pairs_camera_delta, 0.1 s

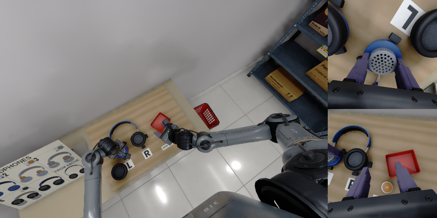R -21 113 793, -54 -10 84, 59 -75 29, 53. L -259 248 859, 0 36 93, -59 75 -29, 55. Base. Camera 937, 0 -36 -93

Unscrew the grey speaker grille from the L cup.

R: position x=+0 y=+0 z=+0 | L: position x=+1 y=+0 z=+0 rotation rx=+0.0 ry=-9.8 rz=-25.1 grip=-9 | base forward=+0 left=+0 turn_left=+0.0
